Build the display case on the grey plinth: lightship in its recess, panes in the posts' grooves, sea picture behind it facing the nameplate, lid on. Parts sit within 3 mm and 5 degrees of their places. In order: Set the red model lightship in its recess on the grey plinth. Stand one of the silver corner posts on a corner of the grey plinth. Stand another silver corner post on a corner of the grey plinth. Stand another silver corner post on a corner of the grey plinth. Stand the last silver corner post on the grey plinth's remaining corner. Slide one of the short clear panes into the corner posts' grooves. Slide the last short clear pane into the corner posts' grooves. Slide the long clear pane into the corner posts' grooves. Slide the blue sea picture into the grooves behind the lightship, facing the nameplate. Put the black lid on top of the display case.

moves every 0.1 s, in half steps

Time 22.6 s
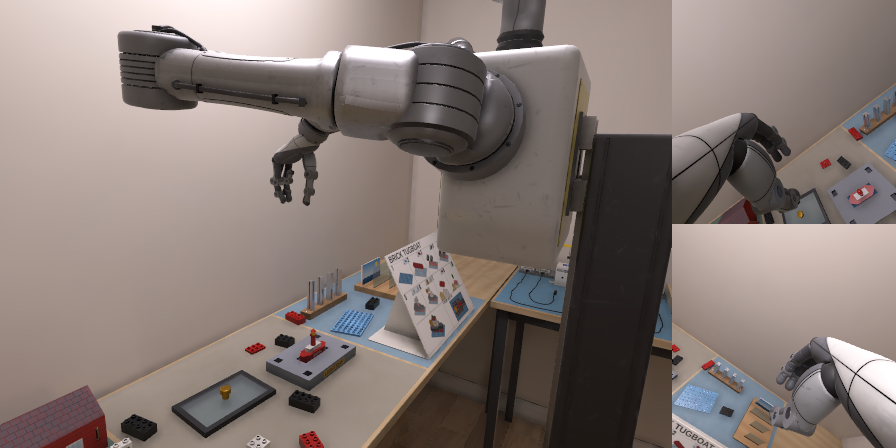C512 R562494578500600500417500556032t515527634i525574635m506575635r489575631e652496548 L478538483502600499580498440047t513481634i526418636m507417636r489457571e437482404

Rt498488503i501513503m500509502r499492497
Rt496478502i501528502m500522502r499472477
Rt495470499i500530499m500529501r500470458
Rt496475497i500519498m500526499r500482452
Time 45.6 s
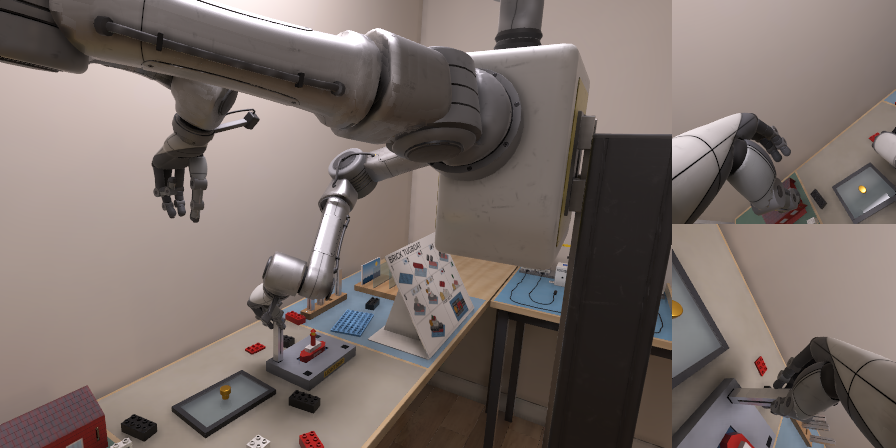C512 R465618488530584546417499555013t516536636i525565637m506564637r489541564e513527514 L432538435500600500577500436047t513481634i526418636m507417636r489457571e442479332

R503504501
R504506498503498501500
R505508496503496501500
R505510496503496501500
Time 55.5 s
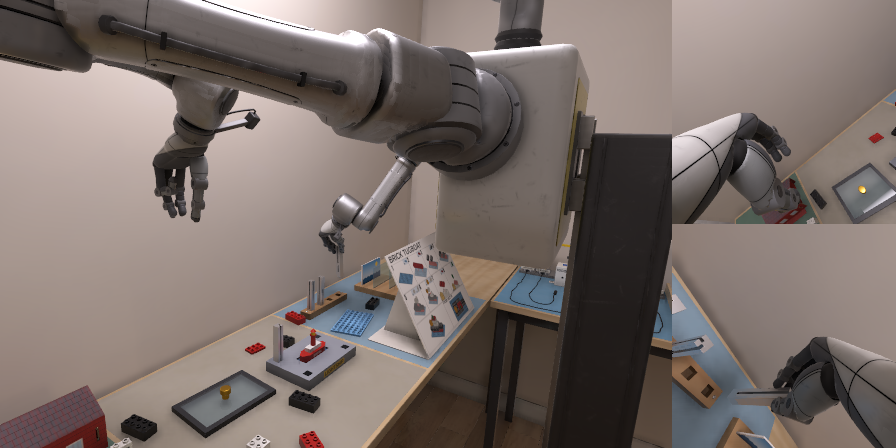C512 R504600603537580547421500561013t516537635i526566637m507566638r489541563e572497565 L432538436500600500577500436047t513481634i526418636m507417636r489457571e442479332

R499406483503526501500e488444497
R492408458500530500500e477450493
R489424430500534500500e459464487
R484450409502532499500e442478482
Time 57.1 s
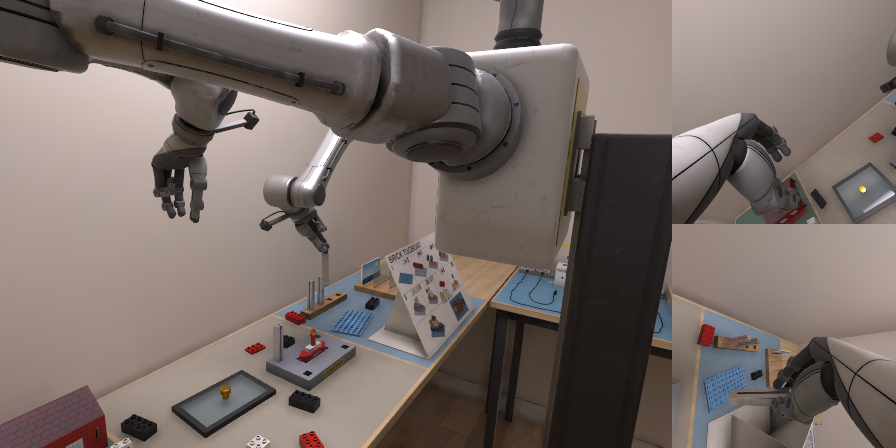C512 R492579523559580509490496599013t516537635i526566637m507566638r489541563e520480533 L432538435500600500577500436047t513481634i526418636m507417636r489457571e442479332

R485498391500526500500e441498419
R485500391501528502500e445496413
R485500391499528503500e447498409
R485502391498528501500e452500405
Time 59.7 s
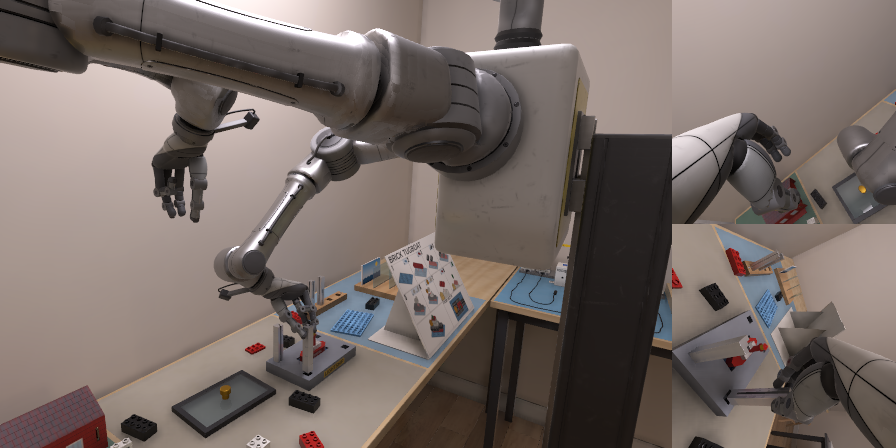C512 R484616475550582472554495584013t516537635i526566637m507566638r489541563e502513496 L432538435500600500577500436047t513481634i526418636m507417636r489457571e442479332

R503506501
R504502500
R509502500
R509502500
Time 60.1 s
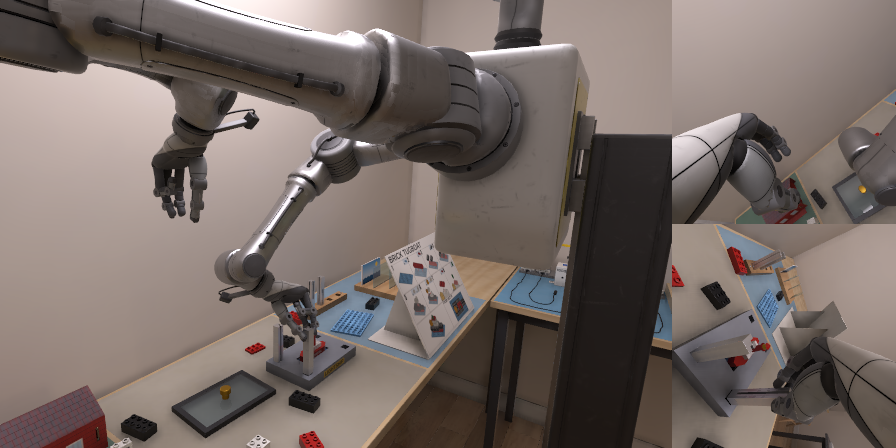C512 R484617476550582472554495584013t516537635i526566637m507566638r489541563e502514496 L432538435500600500577500436047t513481634i526418636m507417636r489457571e442479332

R505502502
R503504501
R502506499
R502508499502498499500
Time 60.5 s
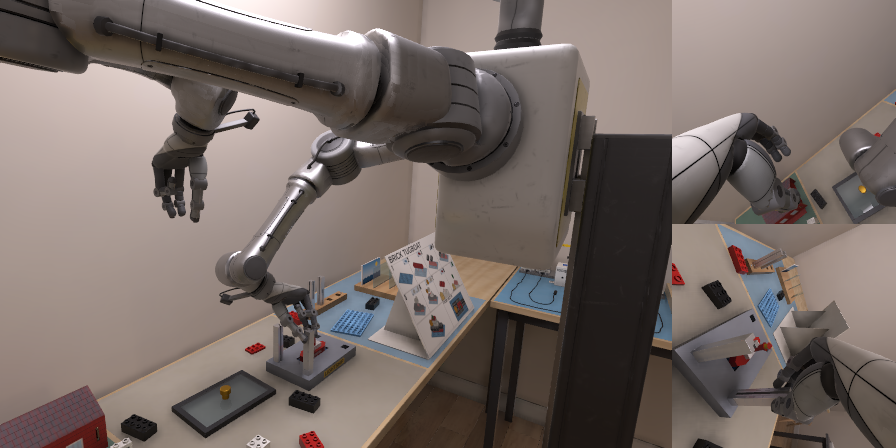C512 R485618476550582472554495584013t516537635i526566637m507566638r489541563e502516496 L432538435500600500577500436047t513481634i526418636m507417636r489457571e442479332

R502510499
R504510498
R503510501
R503510501
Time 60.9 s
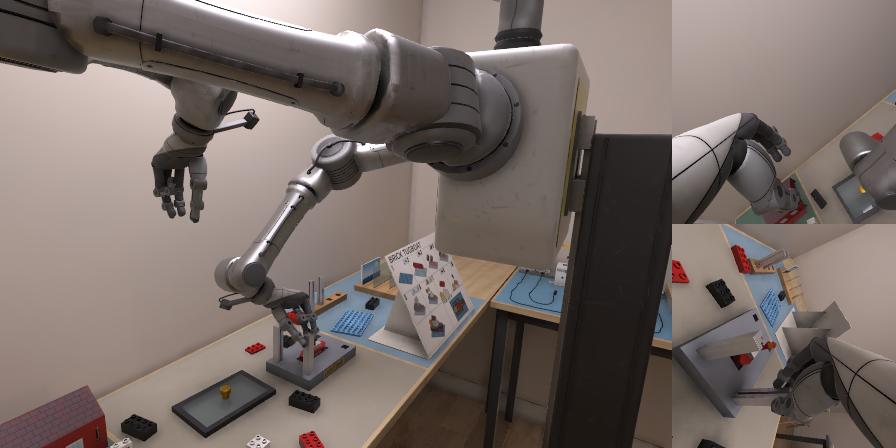C512 R484621475551582473553494584013t516537635i526566637m507566638r489541563e502518494 L432538435500600500577500436047t513481634i526418636m507417636r489457571e442479332

R503508501
R504504500
R504502498501498502500
hold
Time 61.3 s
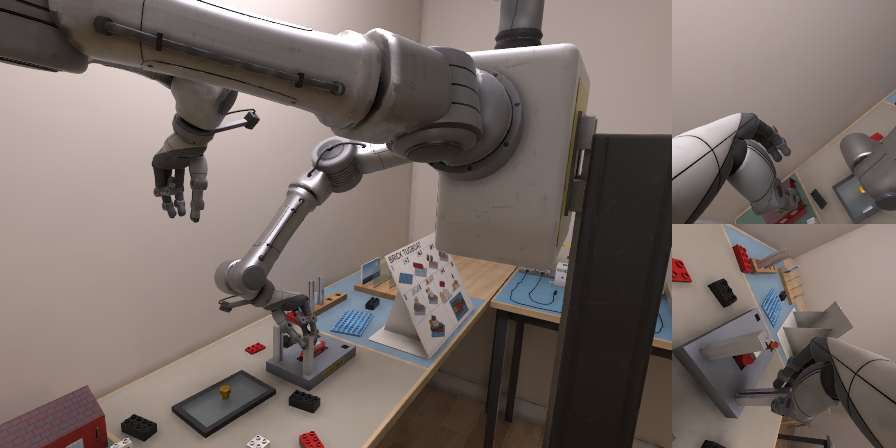C512 R484622475551582474553494585013t516537635i526566637m507566638r489541563e502519493 L432538435500600500577500436047t513481634i526418636m507417636r489457571e442479332

R504500500
hold
hold
Rt500502499i499494498m500493497e505514502
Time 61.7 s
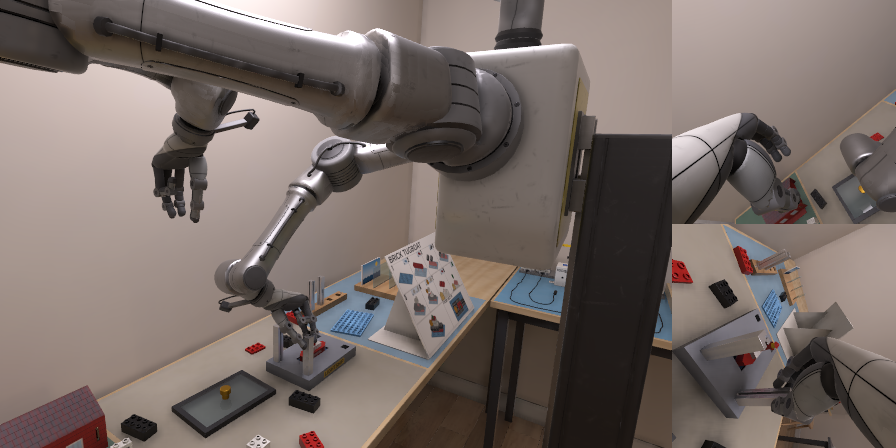C512 R484622475551582474553494585013t516537635i526566637m507566638r489541563e502519493 L432538435500600500577500436047t513481634i526418636m507417636r489457571e442479333

Rt500501500i500498500m500498499
Rt500501500i500501500m500501500
R503498501t500502499i500502500
Rt500501499i500502500m500502500
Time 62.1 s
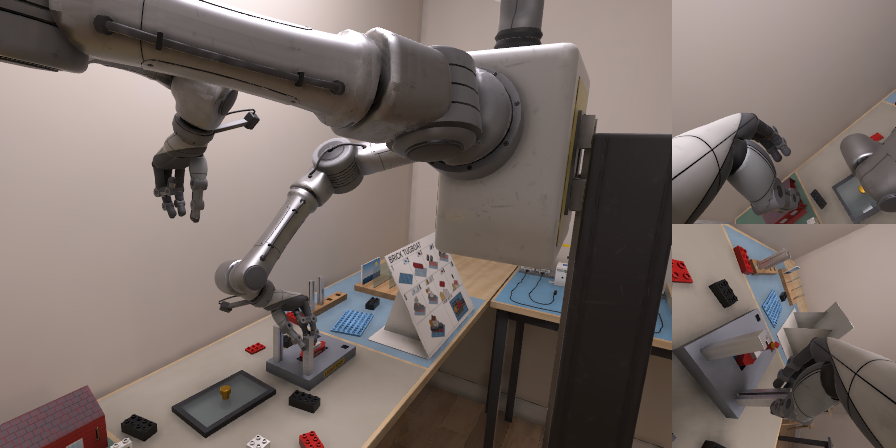C512 R484622475551582474553494585016t516535635i526567637m508567638r489541563e503520494 L432538435500600500577500436047t513481634i526418636m507417636r489457571e442479332

Ri500502500
Rt500498500i500503500m500503500
R504496500t499495500i499505499m500505499r500501503
R504494500t499493500i499505499m499506499r500501505
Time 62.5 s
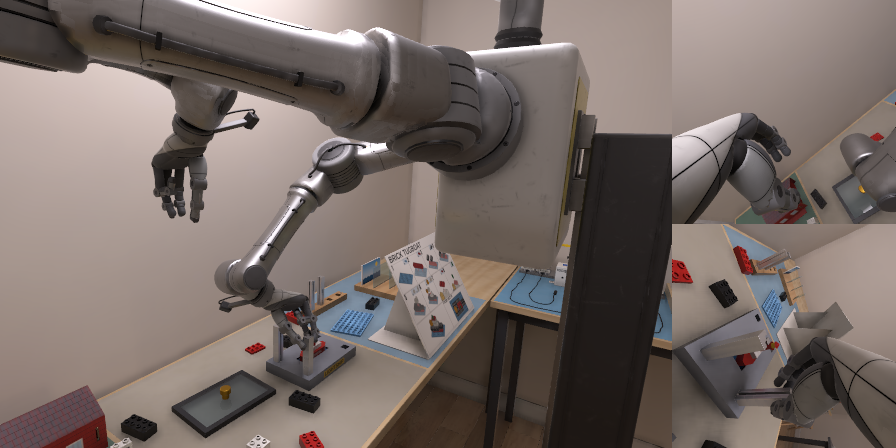C512 R484622475551582474553494585021t516533635i526570637m508570637r489541564e503520494 L432538435500600500577500436047t513481634i526418636m507417636r489457571e442479332

R503492501t499495499m499504498r500501505
R503482501t500498499i500501499m499501498r500502505
R504468500
R504456500m500499500
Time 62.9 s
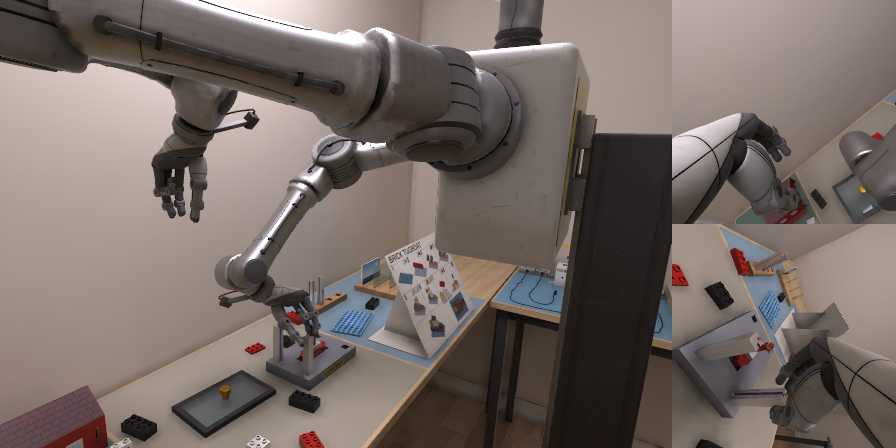C512 R484618475551582474553494585029t515528634i525573635m506573635r489543570e502517496 L432538435500600500577500436047t513481634i526418636m507417636r489457571e442479332

R504452500
R503468501
hold
hold
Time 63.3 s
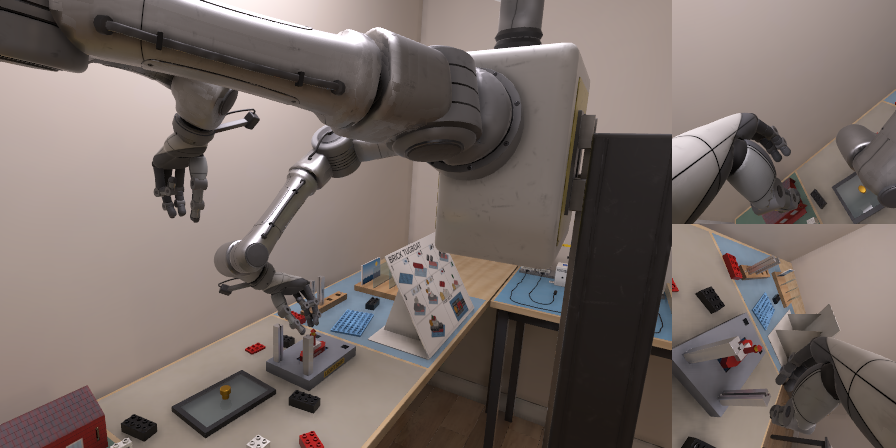C512 R484612475551582474553494585028t515529634i525573635m507573635r489543571e502511498 L432538435500600500577500436047t513481634i526418636m507417636r489457571e442479332

Ri500499500
hold
hold
R504482500500492500500t500498500i500502500m500502500
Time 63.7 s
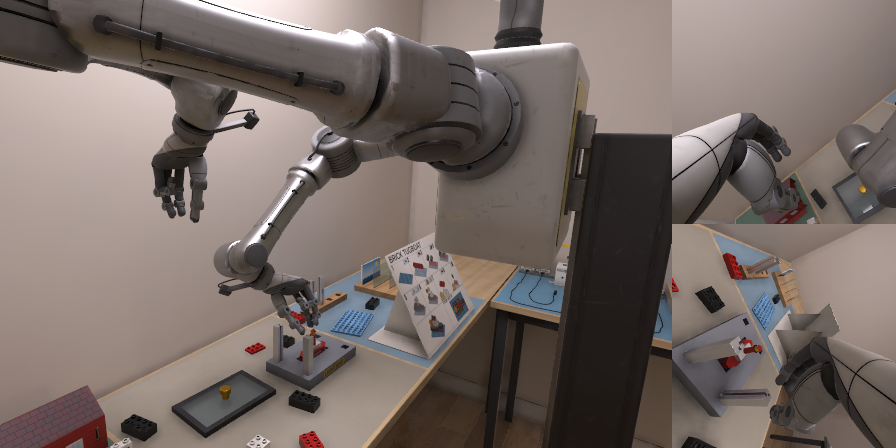C512 R484612475551582474552494585028t515529634i525572635m507573635r489543571e502512498 L432538435500600500577500436047t513481634i526418636m507417636r489457571e442479332

R502466499499482498500
R501450497499474498500
R501440497501468497500
R503438503501464497500
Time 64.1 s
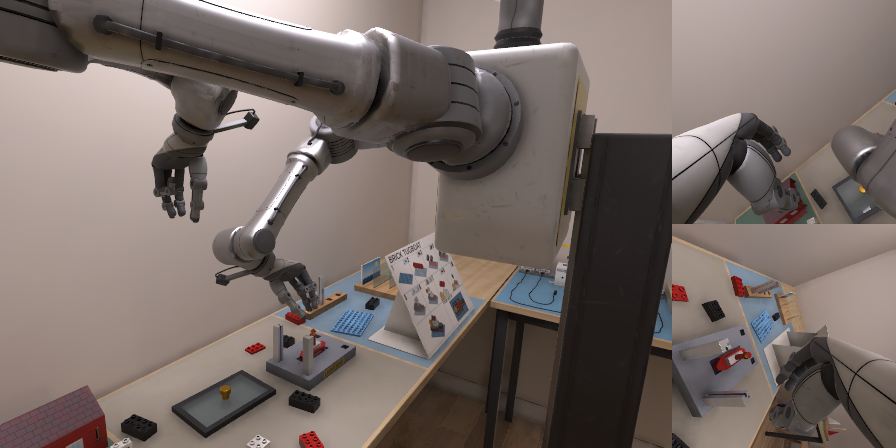C512 R484601476556581486533493594032t515527634i525574635m507575635r489543571e500503498 L432538435500600500577500436047t513481634i526418636m507417636r489457571e442479332

R503442507499462498500
R504448514499460498500
R505454522500462496500
R505462531500462496500
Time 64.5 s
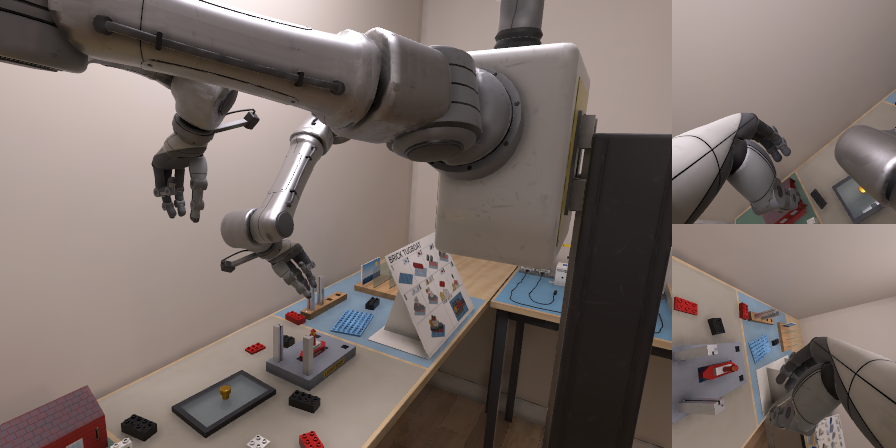C512 R485590480560580503504493600032t515527634i525574635m507575635r489543571e500492498 L432538435500600500577500436047t513481634i526418636m507417636r489457571e442479332

R504470535499462498500
R506478543499462498500
R509484551499462498500
R508490558499462498500
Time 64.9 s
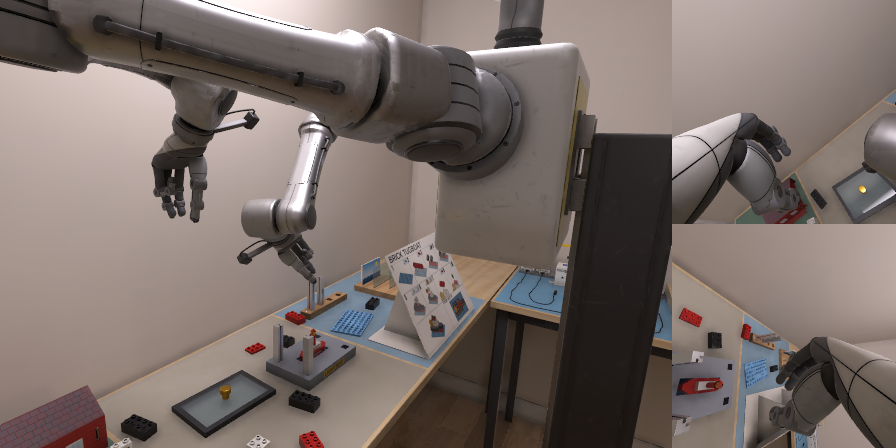C512 R485586490558579520475494597032t515527634i525574635m507575635r489543571e502484503 L432538435501600500577500436047t513481634i526418636m507417636r489457571e442479332

R507496562501462497500
R508498564501462497500e515478530
R508500564499462498500e519474533
R509498566499462498500
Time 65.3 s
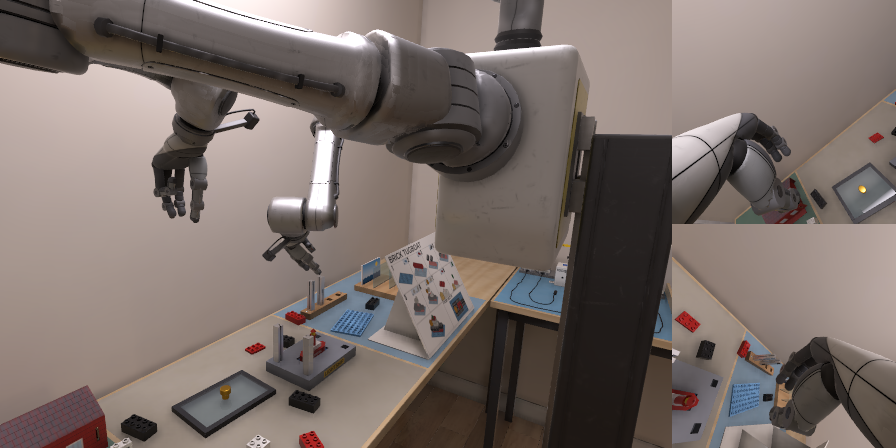C512 R486586505552578535448495586032t515527634i525574635m507575635r489543571e506478510 L432538435500600500577500436047t513481634i526418636m507417636r489457571e442479332

R509498566499462498500
R510498568500462500500e530488554
R510500568500462500500e544504575
R511500565499462498500e557520591
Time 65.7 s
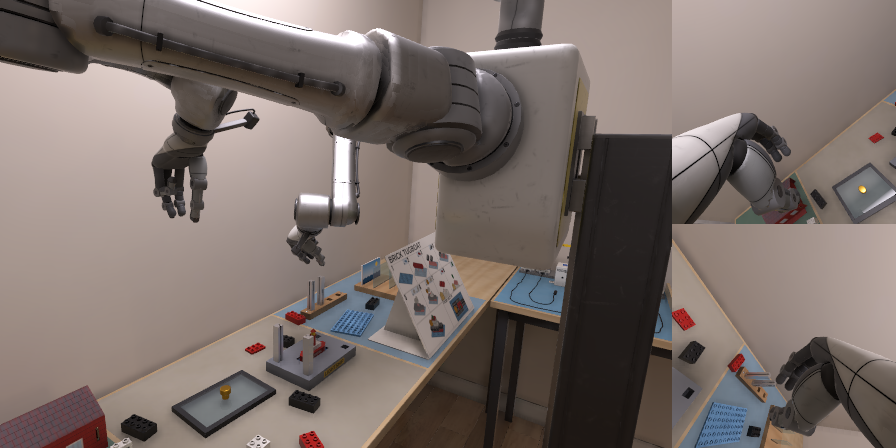C512 R487586520541577549426497567032t515527634i525574635m507575635r489543571e513476523 L432538435501600500577500436047t513481634i526418636m507417636r489457571e442479332

R512502567499462498500e568526597
R510500568500462500500e576528594
R513500569502462499500e581530587
R513500569503462501500e591528584
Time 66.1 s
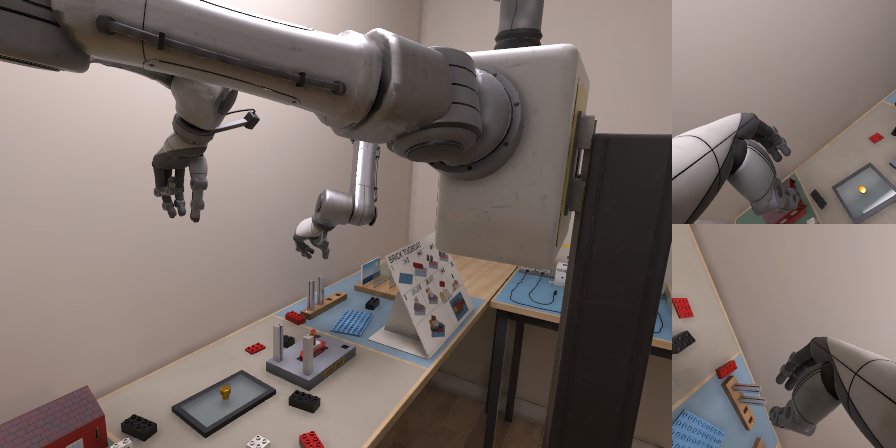C512 R488586535526576559410498543032t515527634i525574635m507575635r489543571e529481542 L432538435500600500577500436047t513481634i526418636m507417636r489457571e442479332

R510500568501462502500e600528579
R511500570501462502500e605524570
R511500571503462501500e611520565
R511500571503462501500e617520558
